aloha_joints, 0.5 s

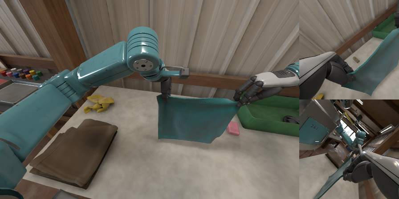R joints 71 32 -30 73 114 -103 -61, 493 -168 321, -11 40 -91, -24 88 42, 0, tips 13 39 125, 22 48 125, 5 44 124. L joints 83 28 -59 119 56 -103 79, 470 67 299, -4 -18 -98, -100 -1 5, 0, tips 15 -37 125, 22 -49 125, 4 -49 126. Torso joints 318. Base. Head 18 42. Camera 144 26 580, 71 23 -67, 31 -95 0
[1.454, 0.493, -1.032, 2.076, 0.976, -1.802, 1.385, 0.00, 0.015, -0.037, 0.125, 0.022, -0.049, 0.125, 0.004, -0.049, 0.126, 1.238, 0.552, -0.525, 1.270, 1.991, -1.792, -1.064, 0.00, 0.013, 0.039, 0.125, 0.022, 0.048, 0.125, 0.005, 0.044, 0.124, 0.318, 0.000, 0.000, 0.000, 0.314, 0.734]

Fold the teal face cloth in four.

[1.442, 0.530, -1.155, 2.134, 0.898, -1.729, 1.438, 0.00, 0.016, -0.051, 0.120, 0.021, -0.041, 0.122, 0.004, -0.044, 0.123, 1.155, 0.566, -0.522, 1.298, 1.981, -1.773, -1.115, 0.00, 0.016, 0.054, 0.120, 0.020, 0.041, 0.122, 0.005, 0.043, 0.123, 0.317, 0.000, 0.000, 0.000, 0.312, 0.734]
